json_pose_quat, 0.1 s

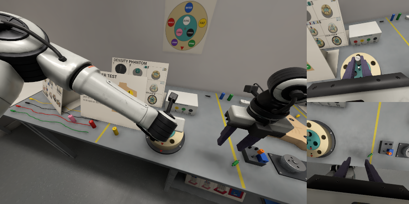R 339 -289 139, 0 0 -100, -32 -95 0, 56. L 484 -71 117, 68 -19 -71, -28 -96 0, 20. Base. Head 0 41. Camera 154 0 513, 75 0 -66, 0 -100 0
{"right": {"position": [0.339, -0.289, 0.139], "rotation": [0.000, 0.987, -0.162, 0.000], "gripper": 0.056}, "left": {"position": [0.484, -0.071, 0.117], "rotation": [0.052, 0.914, -0.130, 0.380], "gripper": 0.020}, "base": [0.000, 0.000, 0.000], "head": [0.000, 0.720]}

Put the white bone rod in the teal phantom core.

{"left": {"position": [0.484, -0.070, 0.109], "gripper": 0.009}, "head": [-0.002, 0.721]}
